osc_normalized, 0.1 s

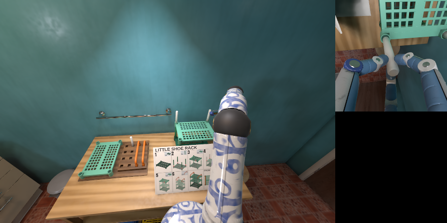R 561 -260 336, 14 -8 -99, 84 -51 16, 12, tips 0 -14 145, 13 7 146, -12 7 146. Base. Camera 29 144 826, 82 -7 -56, -8 -100 0

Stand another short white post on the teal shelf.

[0.001, -0.002, -0.029, 0.000, 0.000, 0.000, 0.81, 0.000, 0.000, 0.000, 0.000, 0.000, 0.000, 0.000, 0.000, 0.000, 0.000, 0.000, 0.000]
